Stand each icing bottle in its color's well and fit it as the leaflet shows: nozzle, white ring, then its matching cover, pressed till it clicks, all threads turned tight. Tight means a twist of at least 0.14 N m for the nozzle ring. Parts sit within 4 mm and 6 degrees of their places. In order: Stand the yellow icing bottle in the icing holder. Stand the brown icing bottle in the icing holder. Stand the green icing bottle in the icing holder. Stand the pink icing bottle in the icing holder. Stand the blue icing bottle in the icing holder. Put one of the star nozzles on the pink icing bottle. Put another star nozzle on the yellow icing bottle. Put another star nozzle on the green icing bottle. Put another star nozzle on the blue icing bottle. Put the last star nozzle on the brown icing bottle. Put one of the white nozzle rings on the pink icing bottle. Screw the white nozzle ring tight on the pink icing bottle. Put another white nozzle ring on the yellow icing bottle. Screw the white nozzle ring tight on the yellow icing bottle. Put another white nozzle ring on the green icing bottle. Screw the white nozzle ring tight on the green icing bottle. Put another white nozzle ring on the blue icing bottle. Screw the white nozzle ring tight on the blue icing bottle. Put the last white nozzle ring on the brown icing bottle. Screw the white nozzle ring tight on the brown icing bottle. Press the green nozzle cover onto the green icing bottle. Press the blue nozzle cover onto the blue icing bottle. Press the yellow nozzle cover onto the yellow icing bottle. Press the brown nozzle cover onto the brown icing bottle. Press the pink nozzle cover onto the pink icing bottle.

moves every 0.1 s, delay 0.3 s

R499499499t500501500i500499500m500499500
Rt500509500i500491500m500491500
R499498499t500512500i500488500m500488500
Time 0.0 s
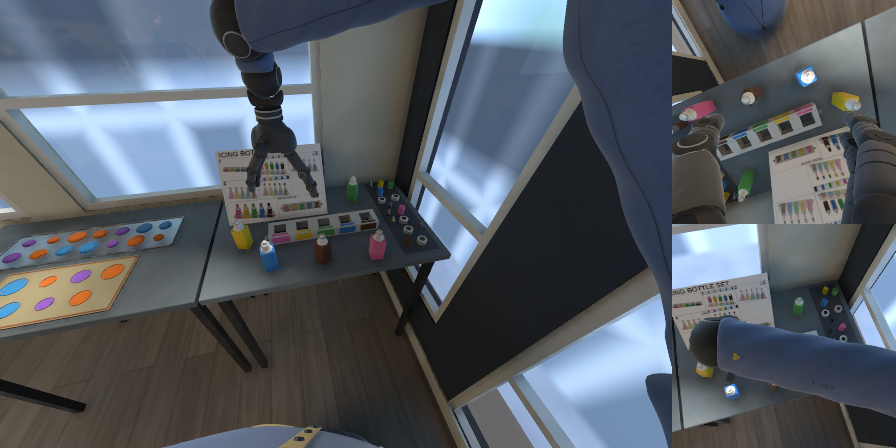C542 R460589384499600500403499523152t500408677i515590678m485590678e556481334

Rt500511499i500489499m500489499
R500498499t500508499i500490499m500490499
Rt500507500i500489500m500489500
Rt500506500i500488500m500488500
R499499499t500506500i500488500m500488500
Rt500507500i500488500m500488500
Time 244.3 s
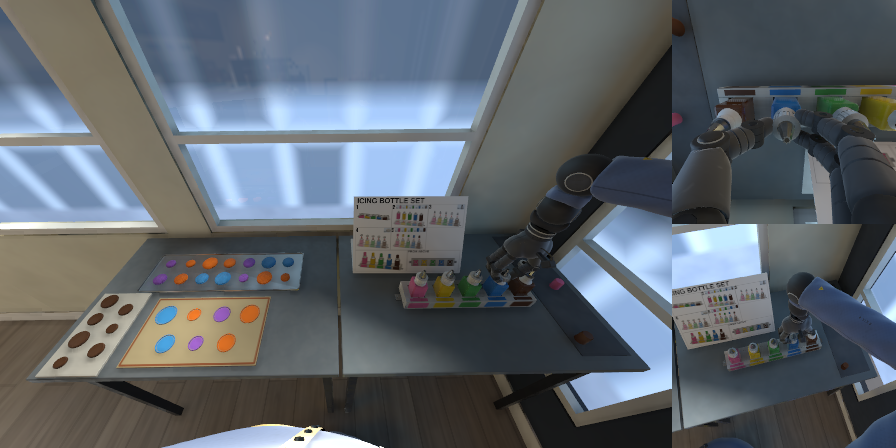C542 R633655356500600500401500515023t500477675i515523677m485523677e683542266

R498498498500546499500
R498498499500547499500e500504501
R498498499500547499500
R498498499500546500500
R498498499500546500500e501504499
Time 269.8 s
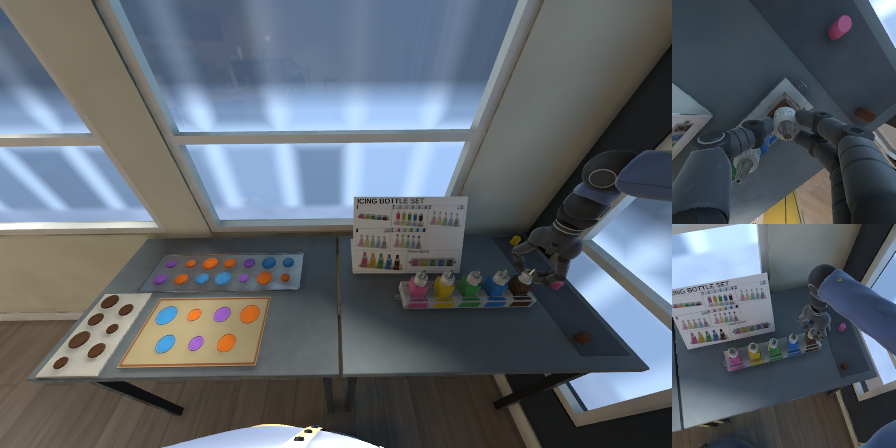C542 R653654358503600498561497420024t500477676i515523677m485524677e682531263

R500501499501549500500
R500500499500549500500
R500500499500549500500e502509499
R500501499500549499500
R500501498500550499500
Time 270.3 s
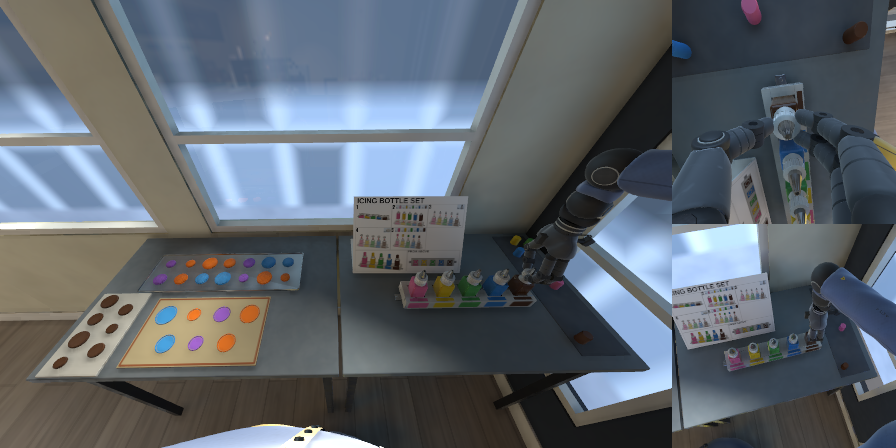C542 R654653358500600497472497404024t500477676i515523677m485523677e683534262

R500500498501549500500e504509492
R499501498501548500500
R499501498500548499500
R499501498500548499500e503506494
R498501498500547500500
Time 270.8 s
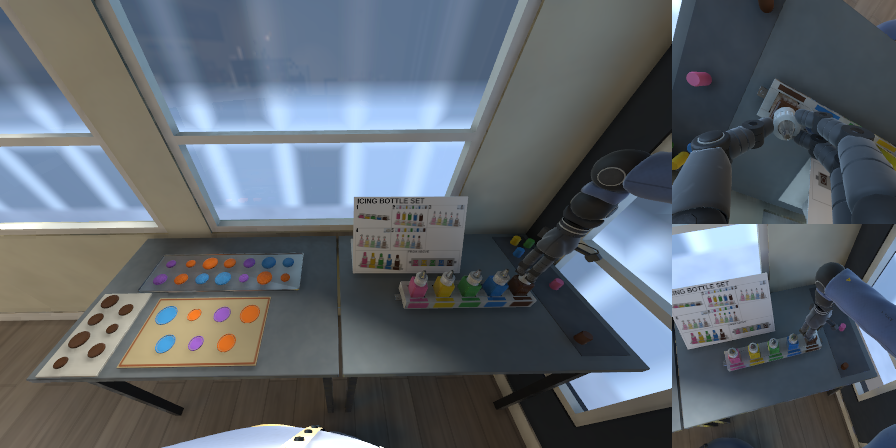C542 R655654357498600498406497465024t500477676i515523677m485523677e685538259

R498501497500547500500
R498501497500547500500e503508494
R498501498501547499500
R497501498501547499500
R497501498500548500500e501506498
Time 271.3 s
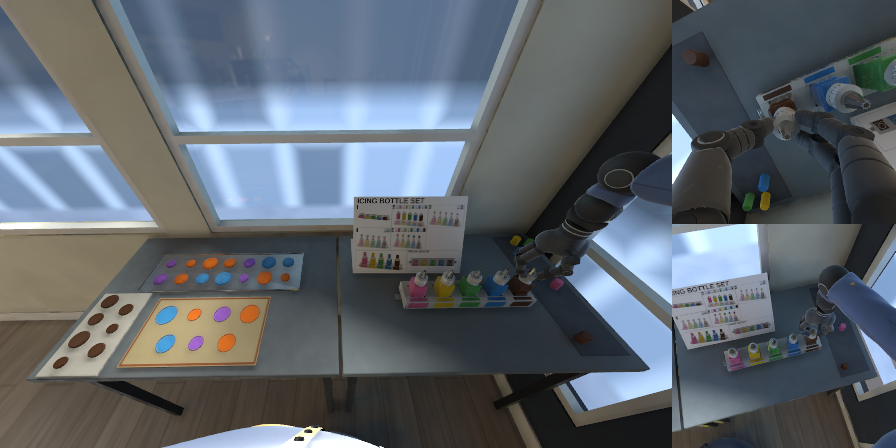C542 R655654357497600501414497551024t500477676i515523677m485523677e686542256

R497501499500548500500
R497501499500547500500
R497501499500547500500e500505502
R496501499500547500500
R496501500500547499500e500504503
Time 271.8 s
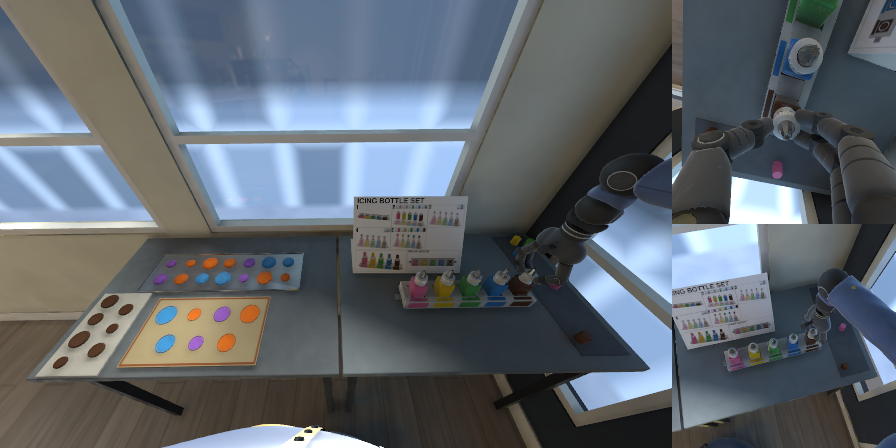C542 R654654356499600503495497600024t500477676i515523677m485523677e687545254

R497501500500543499500e499504505
R497501500500525500500
R498500499500508500500
hold
hold
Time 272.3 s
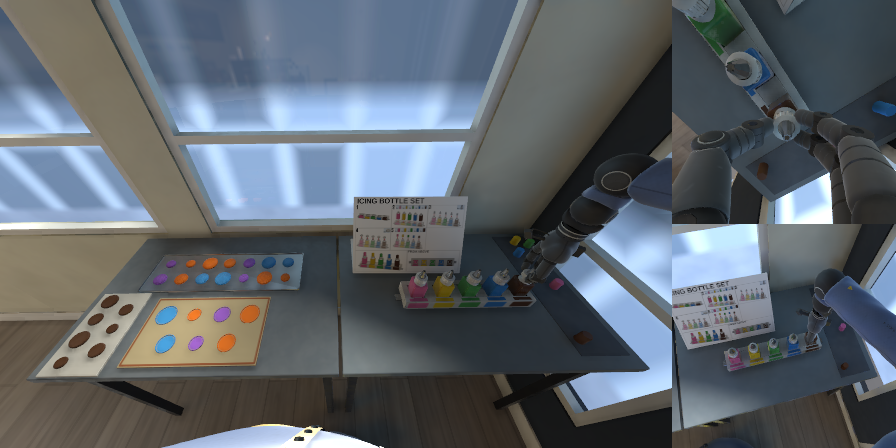C542 R653654356502600503566497575024t500477676i515523677m485523677e687546256

R499501499t500518493i500484494m500484494e500499500
Rt500505499i500495499m500495499e499495501
R498501499t500499500i500501500m500501500
Rt500498500i500502500m500502500e499496502
R499501499t500497500i500503500m500503500
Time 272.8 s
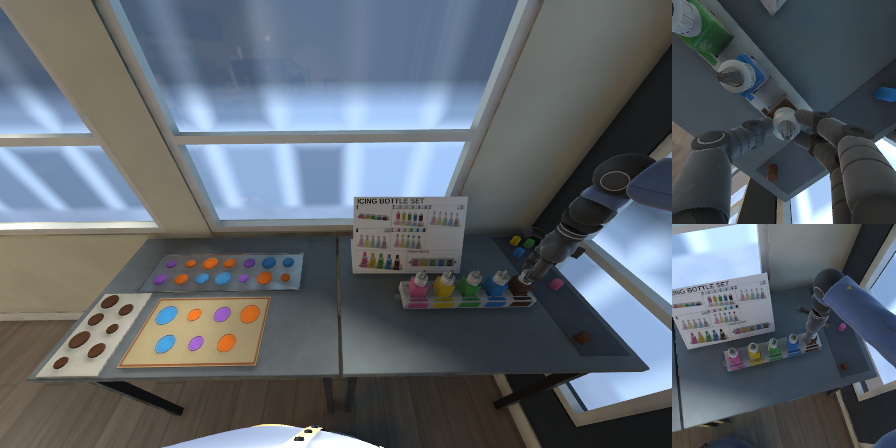C542 R653654356502600503571497570024t500476676i515523677m485524677e687545256

R499500499500497500500t500497500i500503500m500502500
R499499498500481500500m500502500
R500498499499463501500e500497499
R500498499499455501500
R500497500499454500500t500499500i500501500
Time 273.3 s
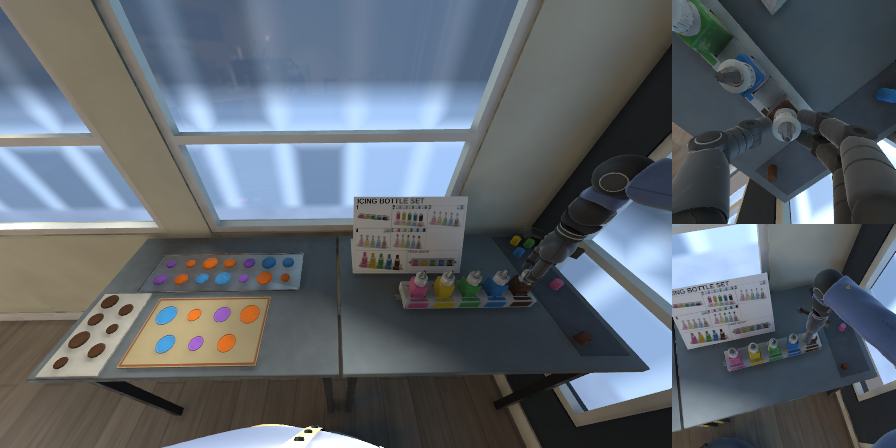C542 R653655356502600503570497571031t500473676i515526677m485527678e686543256

R500498499499454500500t500498500m500501500e499496502
R500498500499455500500i500502500
R500498500500454500500i500501501e498496504
R500498500500453500500
R499498500499453499500
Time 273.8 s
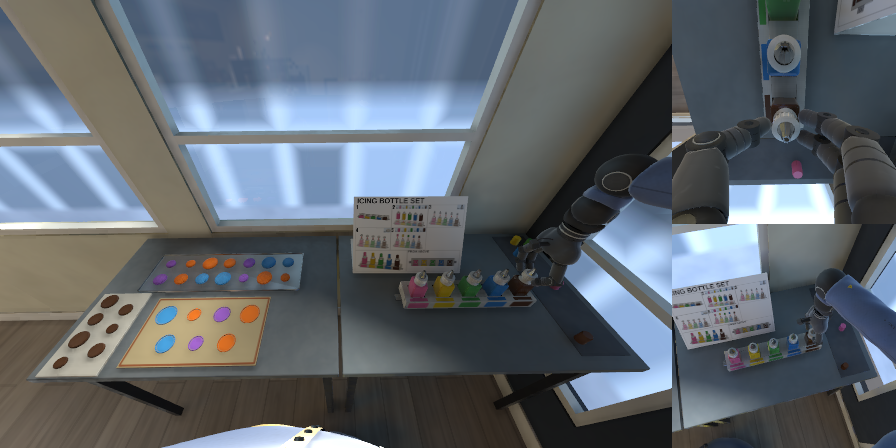C542 R654654356499600502497498600035t500471676i515528677m485529678e686541256

R499499500499452499500e497495507
R499499501500452500500
R499498500500452500500e498494503
R499498500500452499500
R499498500500452499500
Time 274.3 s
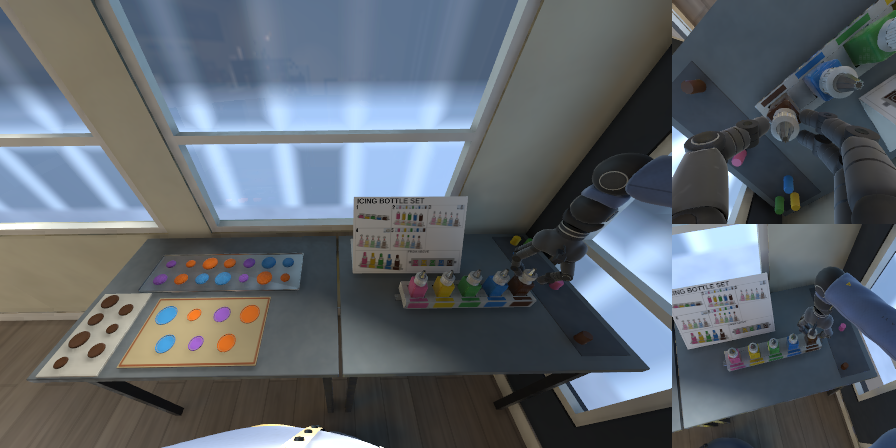C542 R654655357500600500420500560037t500470676i515529678m485529678e685538258

R499498500500453500500e498495503
R498498500500454500500e499499502
R498498500500455500500
R498499499499455500500
R498498500500454500500
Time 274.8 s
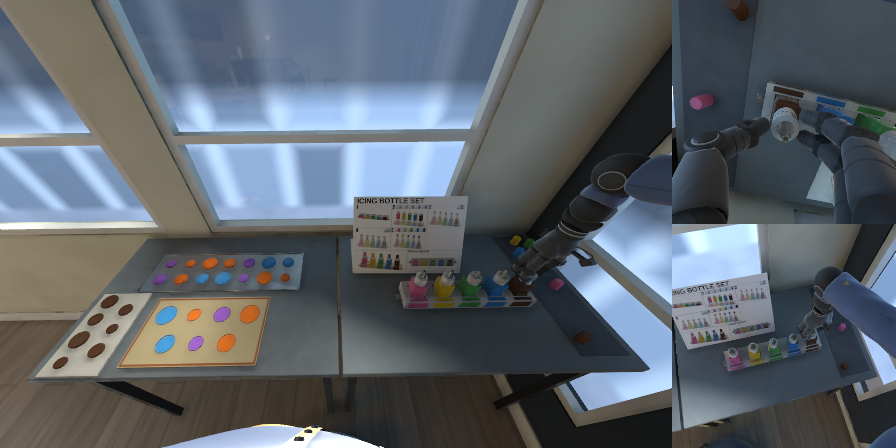C542 R654655357500600500404500474037t500470676i515529678m485529678e684535259

R498498500500453500500e498495503
R498499499500452500500
R498498499500452500500e498493502
R499498499500452500500
R498498499499452500500
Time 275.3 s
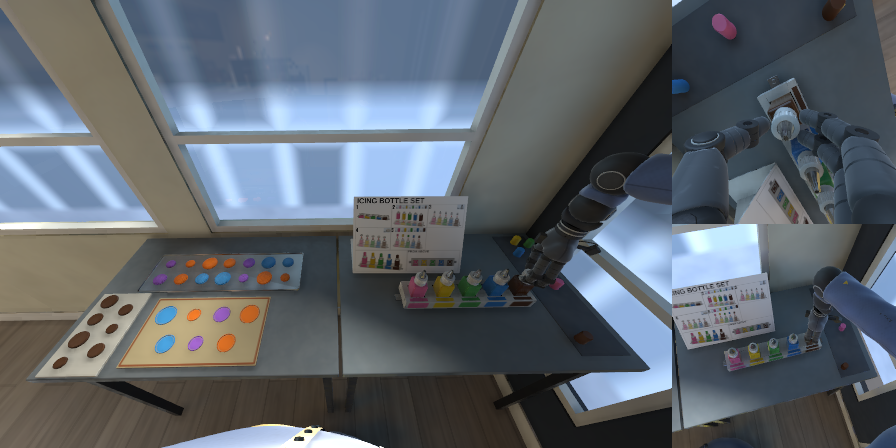C542 R654654357500600500468500405037t500470676i515529678m485529678e683532260

R498499499499452500500e498495503
R498498499500452500500
R498498499500452500500e498494502
R498498498500452500500
R499497499500452501500e497493503
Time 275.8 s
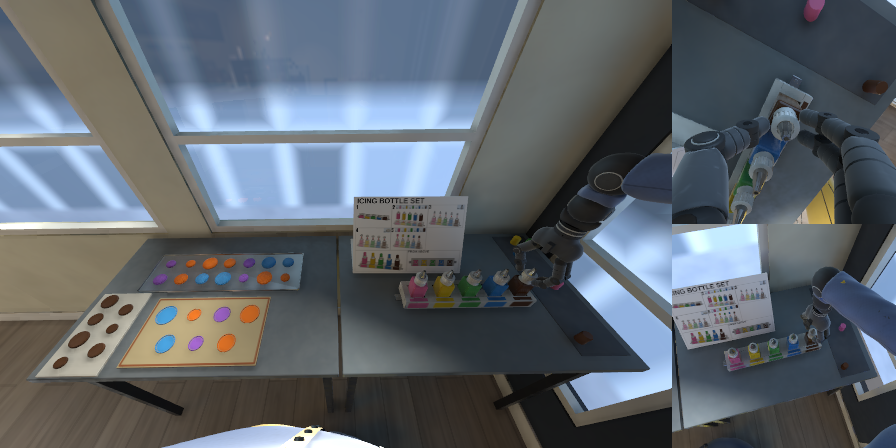C542 R653655357500600500548500412037t500470676i515529678m485529678e682529261

R499499498499453501500
R499498499500452500500
R499498499500460500500
R499498499500479500500
R499499499500494500500
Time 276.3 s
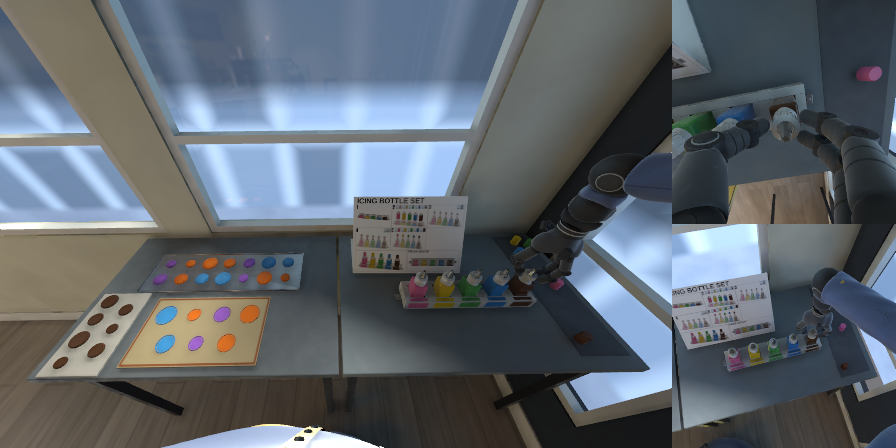C542 R653655357500600500599500485037t500470676i515529678m485529678e681525262

hold
hold
Rt500504501i500494500m500496501
R498499499e501506501
Rt500504500m500496500e503510499
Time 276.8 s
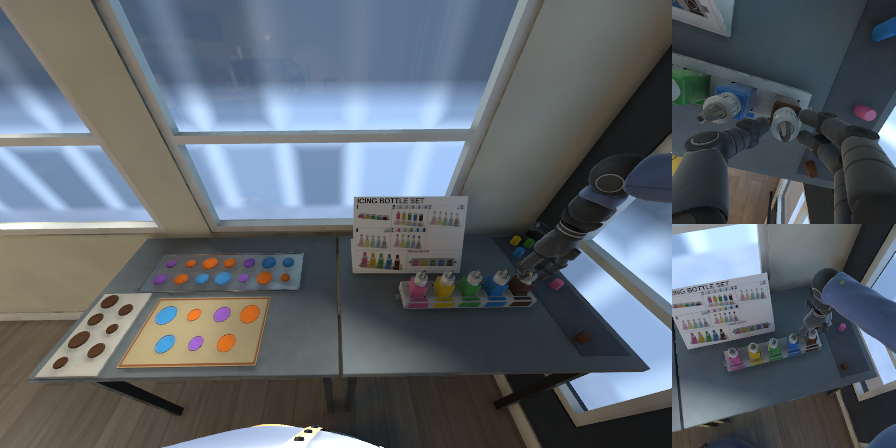C542 R653655357500600500597500522037t500470676i515529678m485529678e681524262

R499498499t500501500i500499500m500499500
Rt500511496i500491497m500492497e502507500
R499498499500503500500t500516494i500487496m500488496
R498498500500520500500i500488496
R498497500500539499500t500516494i500487495m500488496
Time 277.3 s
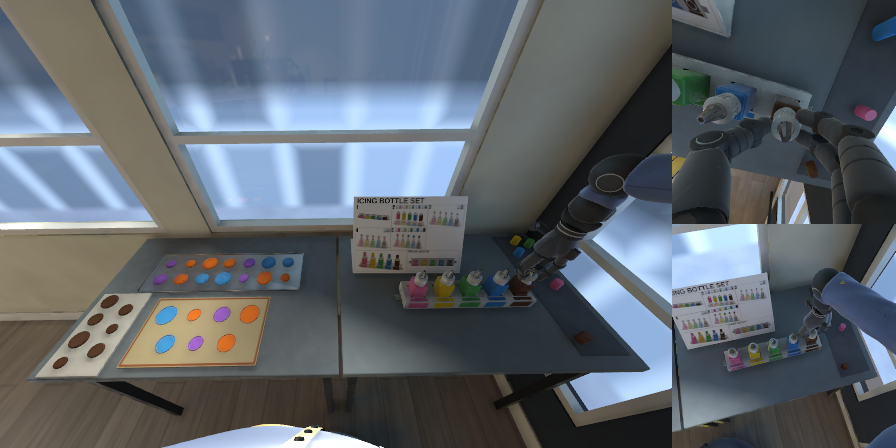C542 R653655357500600500598500522029t500473677i515525679m485526678e681526261

R499498500500547499500t500519492i500485494m500486495e502508500
R499498500501548500500t500521491i500483493m500483494
R499498500501548500500t500525489i500480492m500481493
R499497500501548499500t500529487i500477491m500477492e501507501
R499498500500548499500t500530486i500476490m500476491
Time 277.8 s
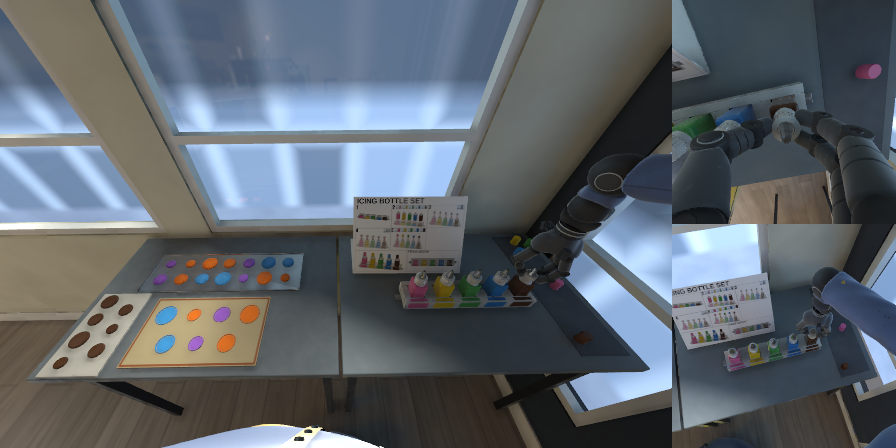C542 R653655357500600500594500465025t500476676i515523678m485524677e682529261

R499498500500548500500m500477491
R499498500501548500500t500528487i500476491e502507498
R499497499501548499500i500477491m500478492
R499498499500546499500
R500498499500545500500e500502501
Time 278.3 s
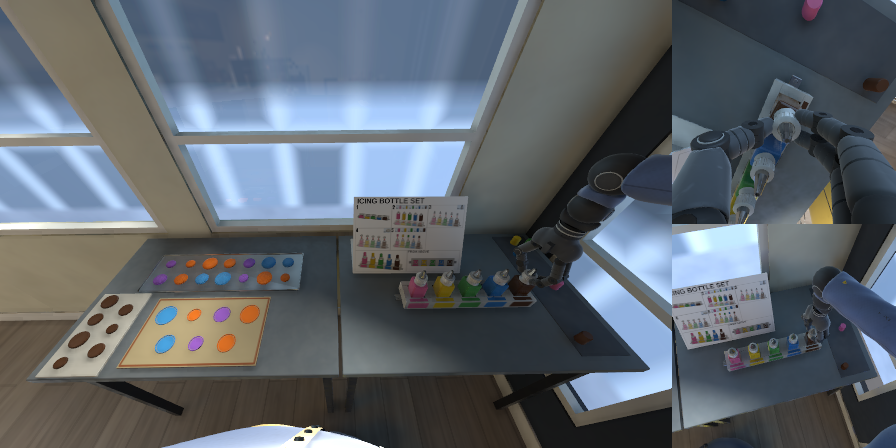C542 R654655357500600500529500404024t500476675i515523677m485523677e684534260

R500498500501546500500t500527488i500478491m500479492
R499497499501547499500e501503499
R499498498500548499500
R499498499500548500500
R499498499501548500500e502506497
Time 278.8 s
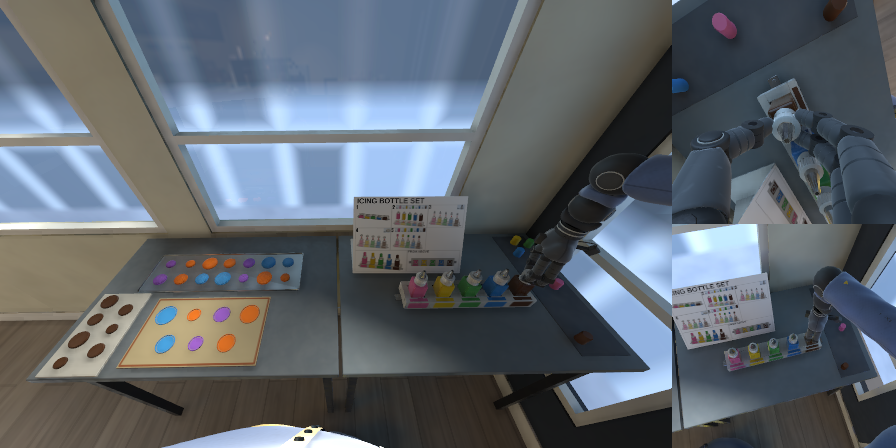C542 R654655357500600500437500423024t500476675i515523677m485523677e684536259

R499498498501547499500
R499498498500546499500
R499498498500546500500e501506500
R498498499500546500500
R498498499500547500500
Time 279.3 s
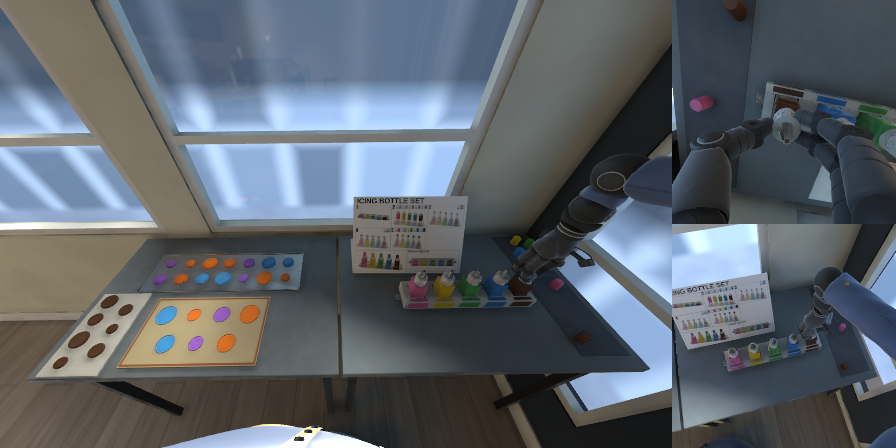C542 R654655357501600500400501502024t500476675i515523677m485523677e685539259

R498498498501547500500e501505498
R498498498501546500500
R498498499500546500500
R498498499500546500500
R498498499500546499500e500505502
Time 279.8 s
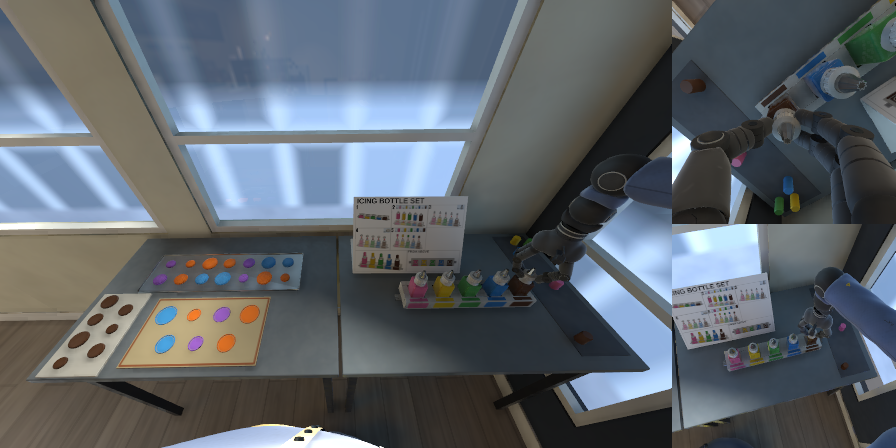C542 R654655356500600500439500579024t500476675i515523677m485523677e686541258

R498498499500546499500
R497498500500546500500e500503501
R498498499501546500500
R498498500501546499500
R498498500500543500500e500505502
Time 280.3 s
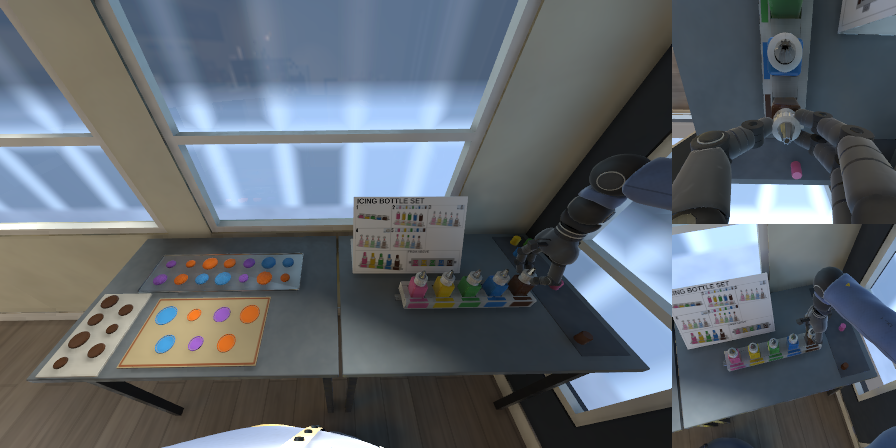C542 R654655356500600500513500599024t500476675i515523677m485523677e686543258

R498497500500527500500
hold
R498498499500501500500t500525489i500479492m500480493
Rt500519492i500483494m500485495
Rt500517494i500485495m500486496
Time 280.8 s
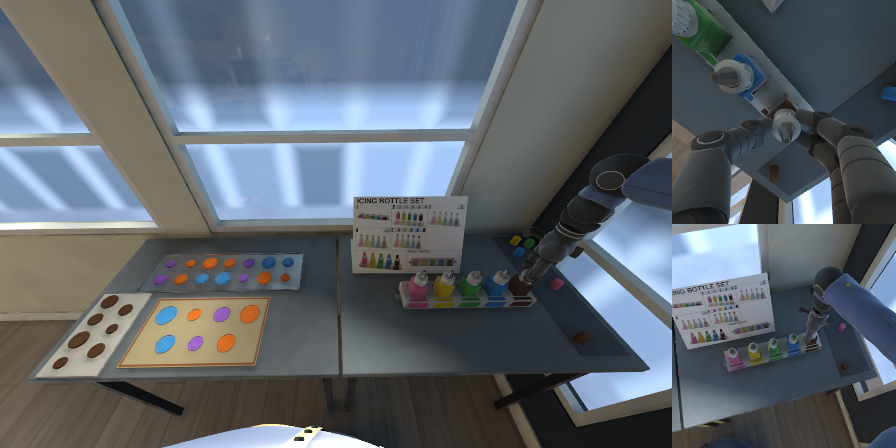C542 R653655356500600500573500569024t500476675i515523677m485523677e686545258

Rt500509497i500493498m500493498
Rt500501500i500499500m500499500e500497500
Rt500499500i500501500m500501500e499493501
Rt500498500i500503500m500502500
R499498499t500497500i500503500m500503500e499496501
Rt500498499
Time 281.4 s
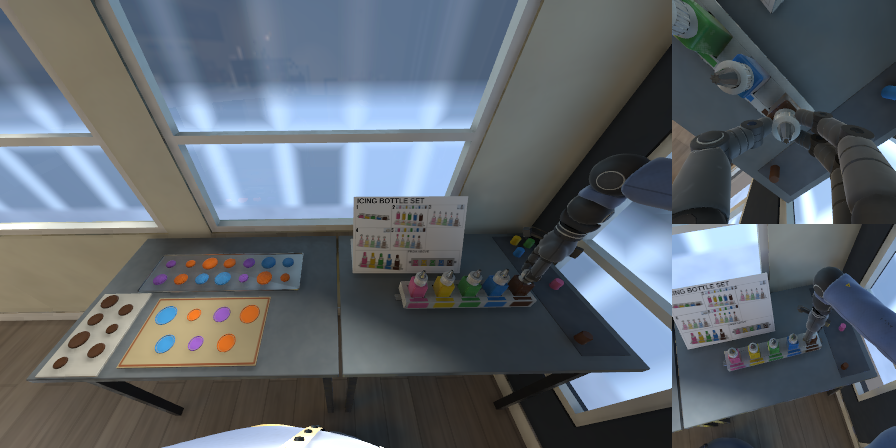C542 R653655356500600500573500569026t500475676i515523678m485524678e686544258

R499498500500488500500
R499498499500469500500m500501499
R500498498500457500500i500502500m500501500e500496499
R500498498500454500500t500498501
R500498499500454500500i500502500m500501501
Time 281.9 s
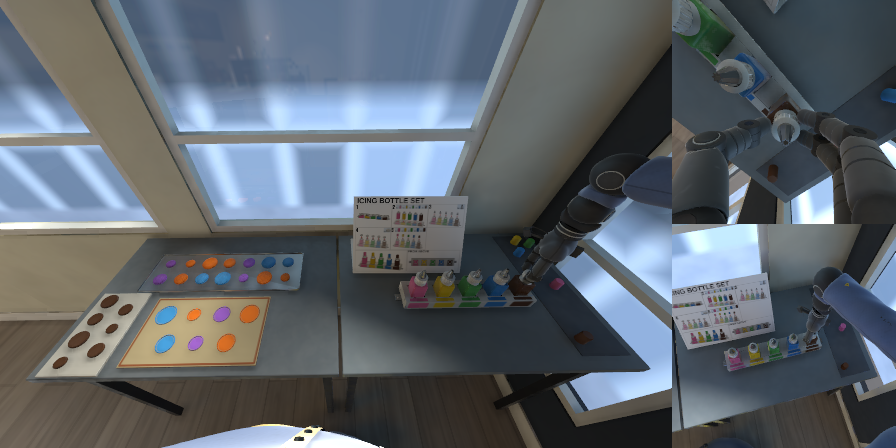C542 R653655357500600500562500578033t500472675i515527678m485528678e685541258

R500499499499454500500e499497502
R500498500499454500500i500501500
R499497500500454500500e498495503
R499499499500454501500t500499500
R499498500500454501500
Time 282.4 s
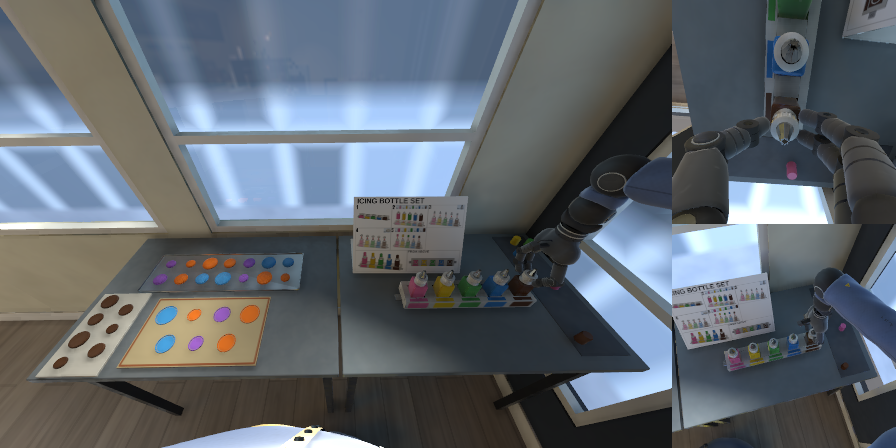C542 R654655356500600500488500599036t500470676i515529678m485529678e685539258

R500498500500454500500e498495503
R500498500500453500500
R499498500500452500500
R498498500500454500500
R498498500500455500500
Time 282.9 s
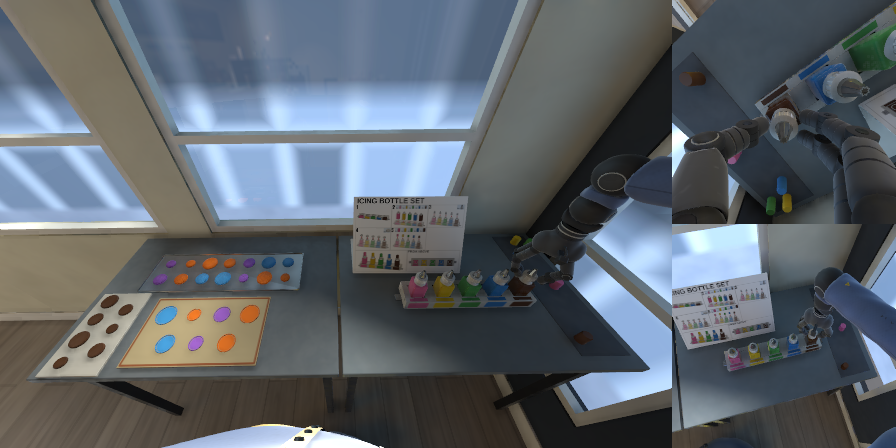C542 R654655357500600500416500554037t500469676i515529678m485529678e684536259

R499498500500454500500
R499498500500453500500
R498498500500453500500e497494505
R498499500500452500500
R498498500500452500500
